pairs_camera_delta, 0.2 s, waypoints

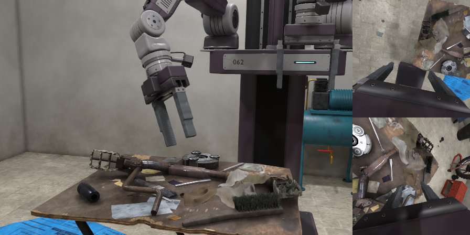R 7 41 761, 29 94 -19, 59 -33 -74, 60. L 321 -84 874, -1 99 16, -97 -5 25, 110. Camera 294, 1 -99 -16

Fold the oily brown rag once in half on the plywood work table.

done
